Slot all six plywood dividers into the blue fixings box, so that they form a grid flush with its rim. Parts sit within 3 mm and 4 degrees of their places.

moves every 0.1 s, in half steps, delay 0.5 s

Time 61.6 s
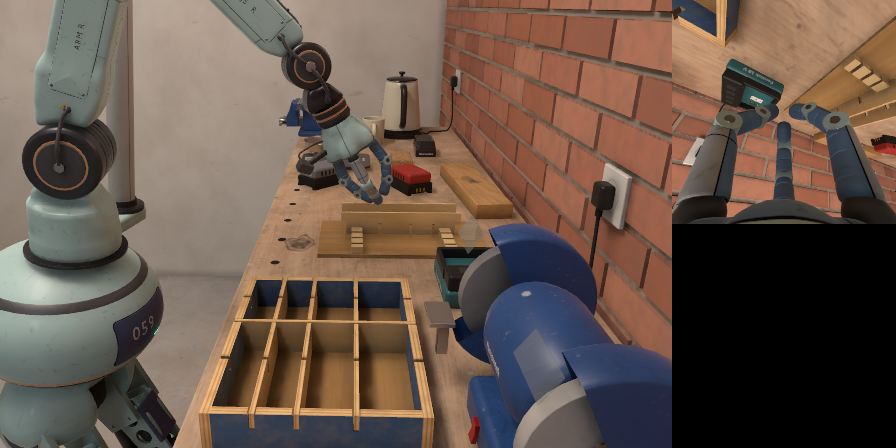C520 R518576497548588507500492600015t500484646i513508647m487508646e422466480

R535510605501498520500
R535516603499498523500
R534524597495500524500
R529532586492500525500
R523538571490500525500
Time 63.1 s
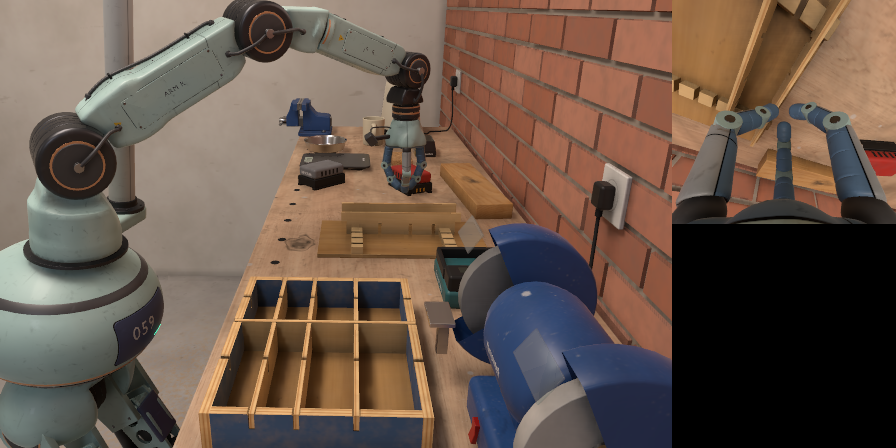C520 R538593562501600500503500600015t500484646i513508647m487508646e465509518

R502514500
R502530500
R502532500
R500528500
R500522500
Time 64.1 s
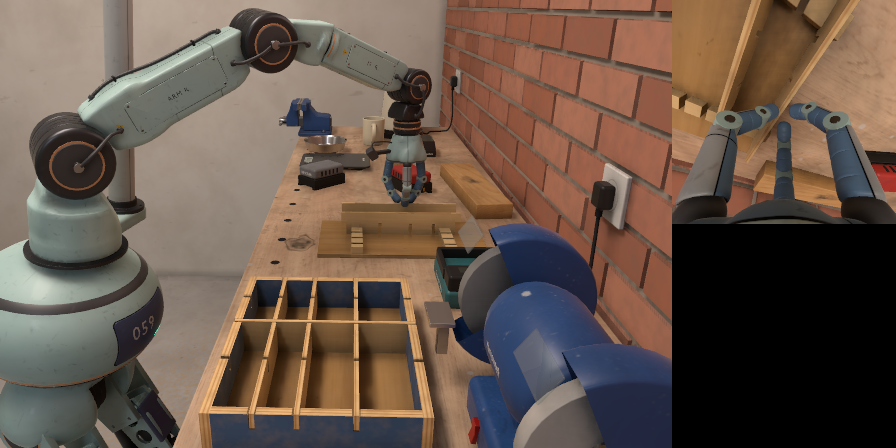C520 R538601562500600500503500600015t500484646i513508647m487508646e467513519

Ri494496499
Rt500509496i492495494m508495495
Rt500521489i479487483m522487484
Rt500530481i470481470m533481471
R500498500t500531479i468480467m533480468
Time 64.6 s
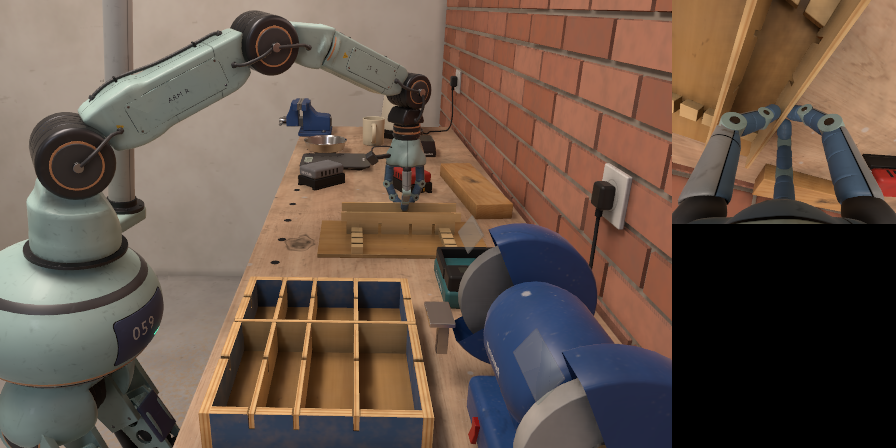C520 R538603562500600500503500600008t500486647i509506648m491506647e467514519

R500490500
R500480500
R500466500
R498454500
R498448500
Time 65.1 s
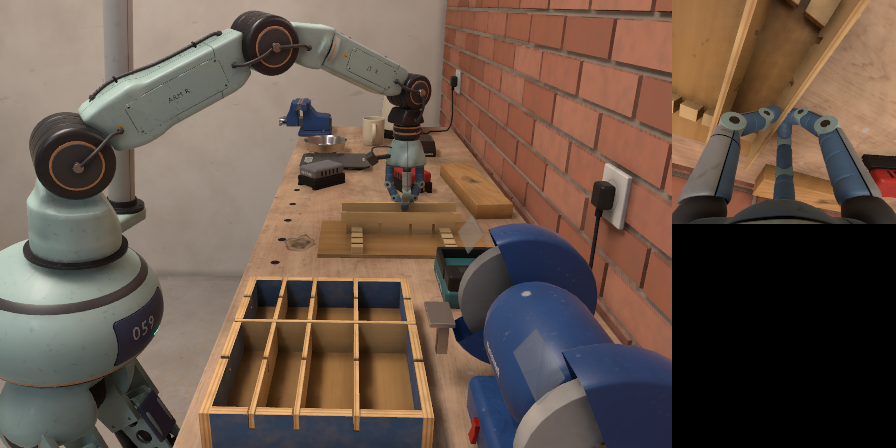C520 R538603562500600500503500600001t500488646i504504645m494504645e467514519

R500448500
R502460501
R500476500
R500488500
hold
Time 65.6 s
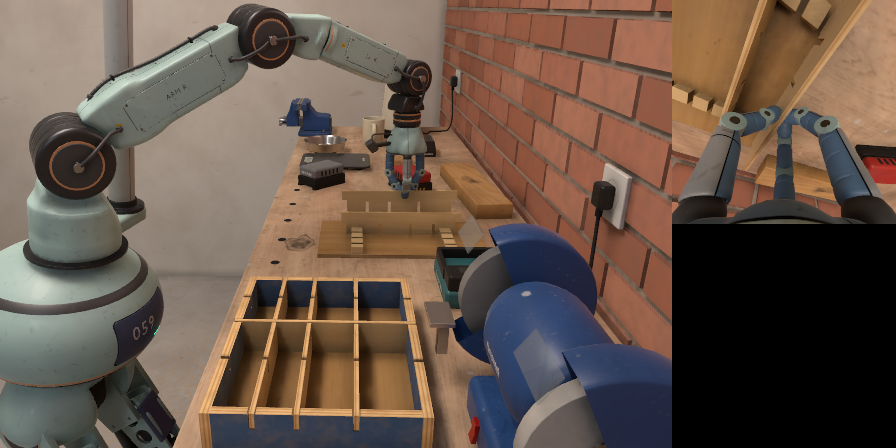C520 R538595562500600500503500600000t500489646i504504645m494504645e466511519

hold
hold
hold
R496484493
R494468483
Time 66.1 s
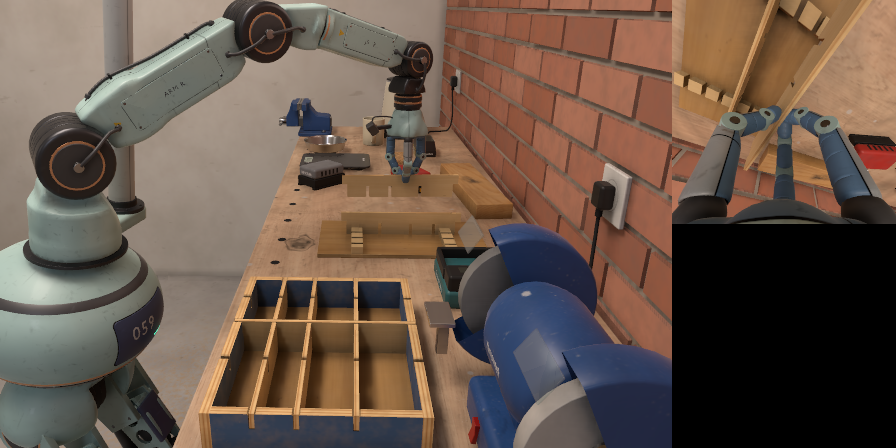C520 R538587562500600500503500600000t500489646i504504645m494504645e465508518

R487464464
R481468447
R475472430
R470478417
R467486407
R464490402500500502500
R464494402
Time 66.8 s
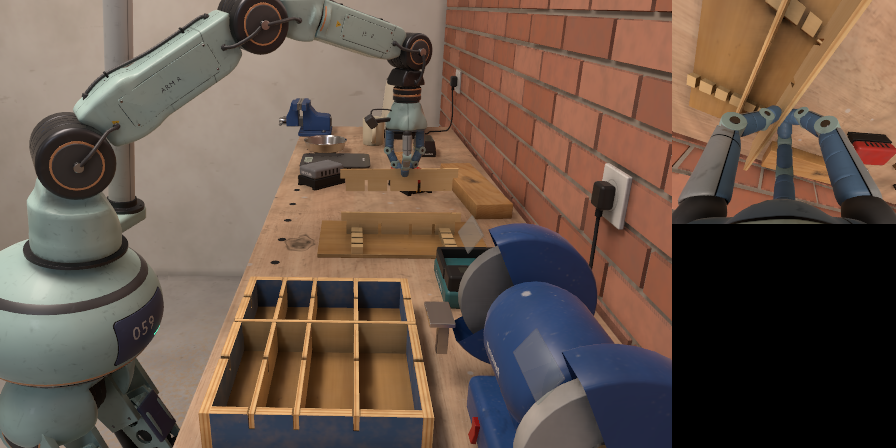C520 R537582558500600500503500600000t500489646i504504645m494504645e462503515

R466496401
R465498399
R464498402
R464498404
R464500404
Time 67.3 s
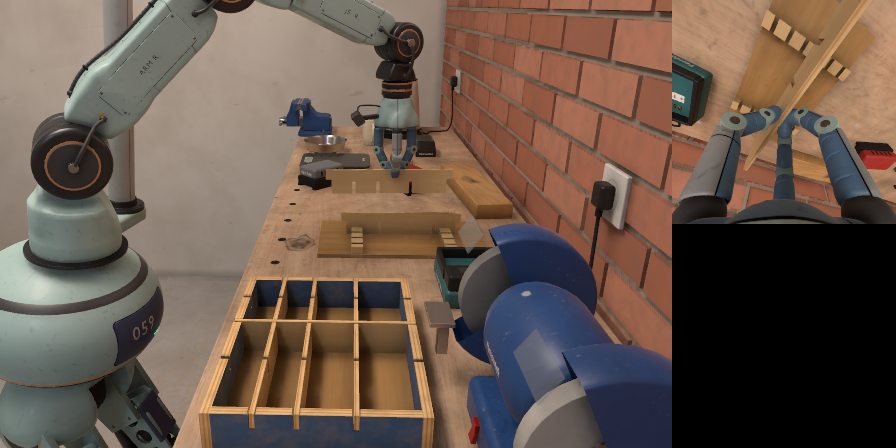C520 R529577535500600501503499600000t500489646i504504645m494504645e453486501

R466500401
R466500401
R464500402499498502500
R464502404
R466506403
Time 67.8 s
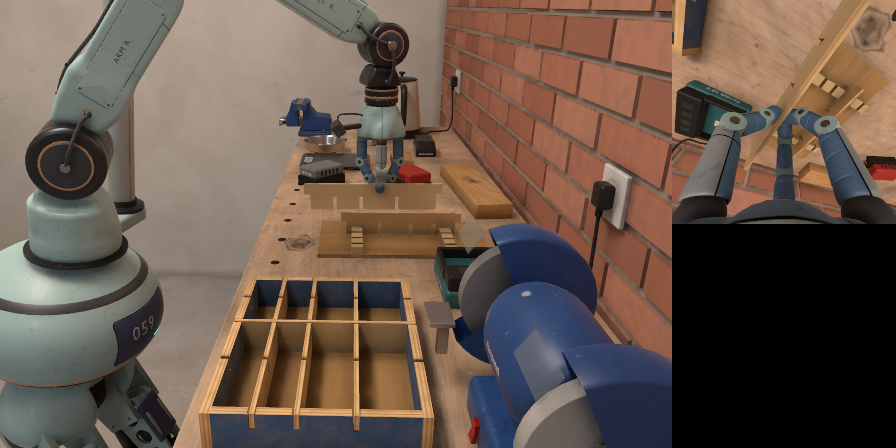C520 R519576507500600501503499600000t500489646i504504645m494504645e443476487

R467510405
R468514411
R471518421500500500500
R476522436
R481528447
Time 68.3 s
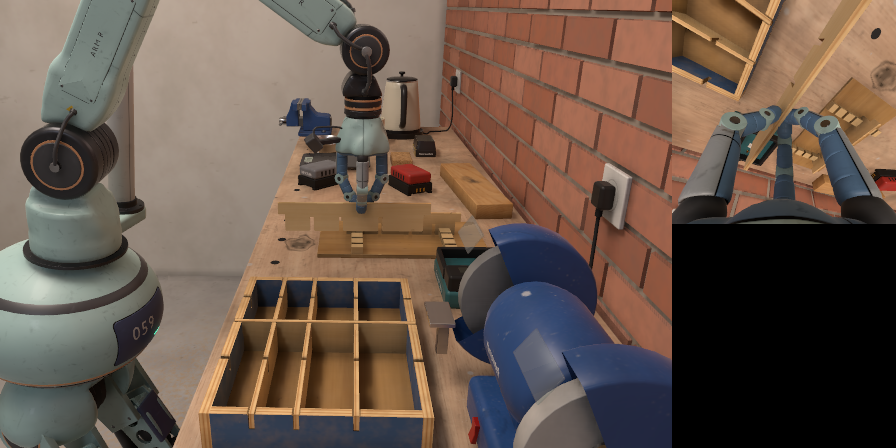C520 R509577480499600502502498600000t500489646i504504645m494504645e434471478

R486530460
R491530473
R495526487
R499520494
R500510500
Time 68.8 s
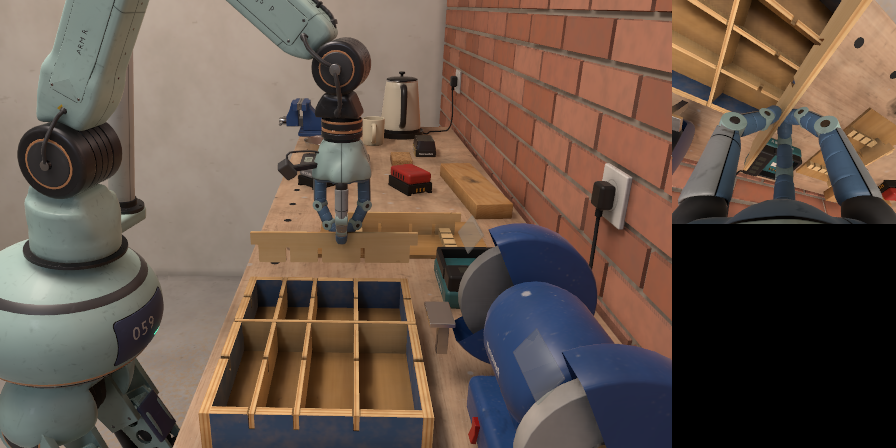C520 R501581457500600502502498600000t500489646i504504645m494504645e431470472

hold
hold
hold
hold
hold
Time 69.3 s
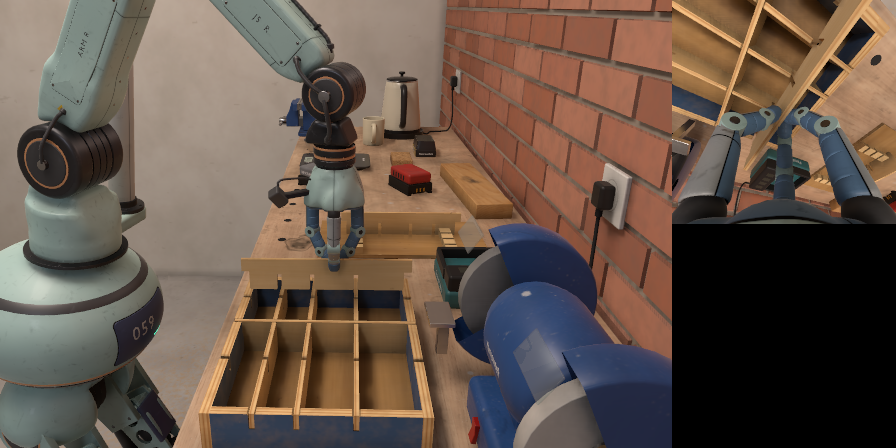C520 R499589451499600502502498600000t500489646i504504645m494504645e434472469

hold
R500506500
R500512500500500502500
R500514500
R500512500
R500514500
R500516500
R500520500
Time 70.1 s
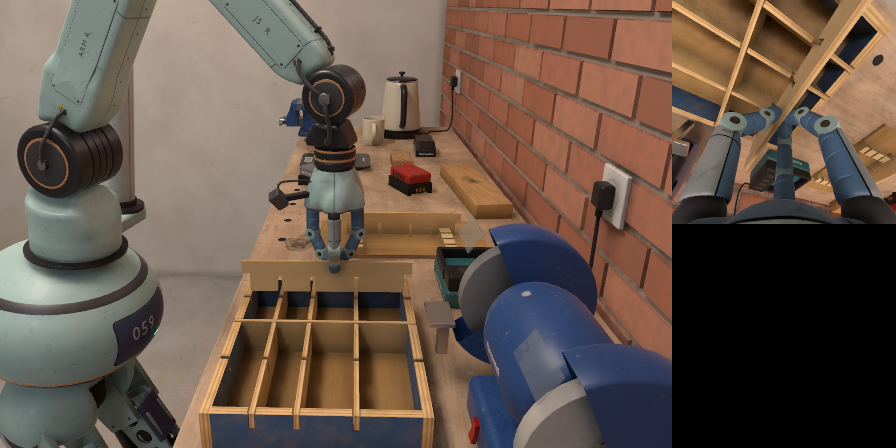C520 R499589451500600502502498600000t500489646i504504645m494504645e434472469

R500522500
R500518502
R502512501
R500508500
R497506497
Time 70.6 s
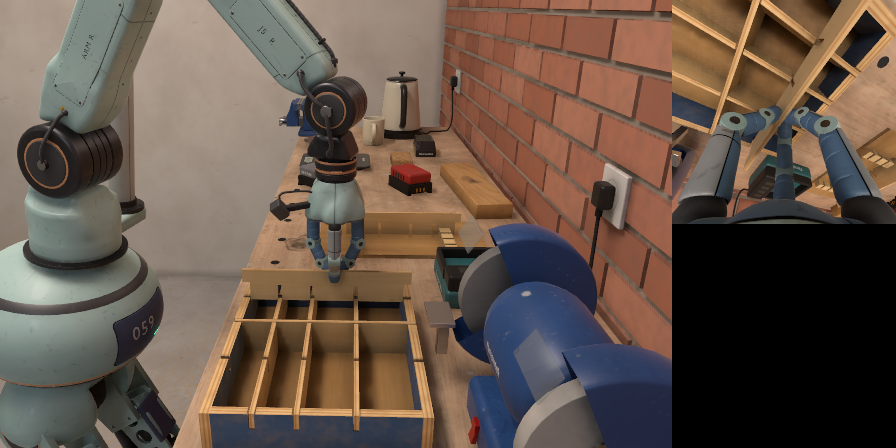C520 R499593451499600502502498600000t500489646i504504645m494504645e437473468

R499504496
R502504500
R500504502
R499504504
R498504500
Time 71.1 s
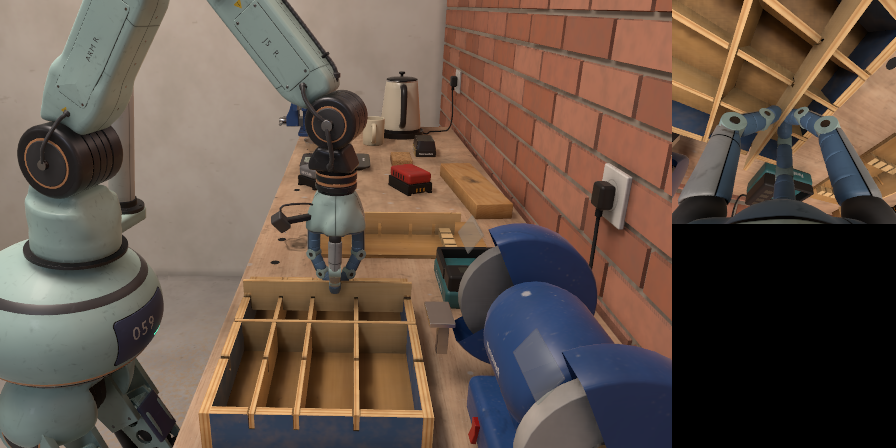C520 R499598451499600502502498600000t500489646i504504645m494504645e440475467

R500506498
R502506500
R501504504
R500504502
R500508498
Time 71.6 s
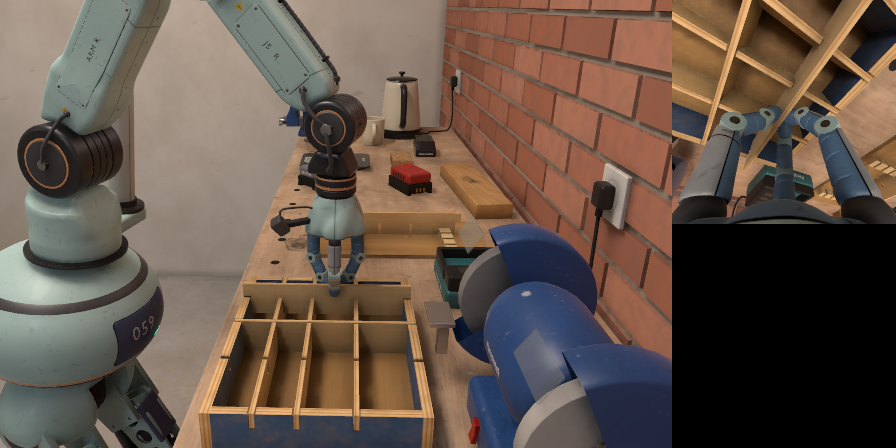C520 R499599451499600502502498600000t500489646i504504645m494504645e440475467

R500512498
R500514500
R500516502
R500514502
R498508500
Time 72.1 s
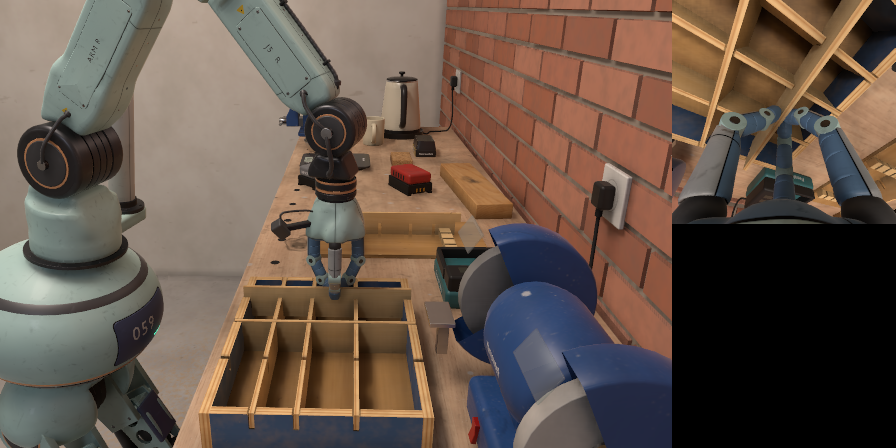C520 R499600451499600502502498600000t500489646i504504645m494504645e441476467

hold
hold
R500502500
Rt500523485i475484477m525484478
Rt500508496i490494494m510494494
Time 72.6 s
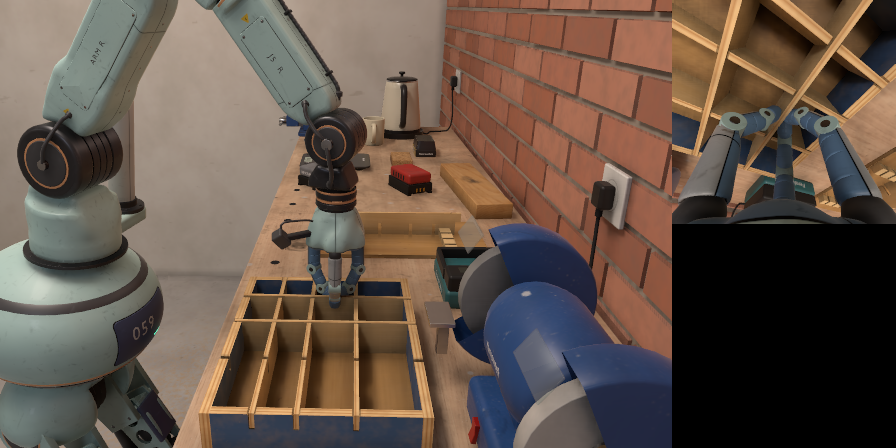C520 R499604451499600502502498600000t500489646i504504645m494504645e443478466

R500500500t500499500i501500500m499500500
R501498504t500497500i503501500m497501500
R499500506t500496500i504502500m496502500
Rt500493499i509504500m493504500
Rt500493499m493504501
Ri507503501
Rt500501501m496502502
Rt500503501i503501501m496501502
R502498500
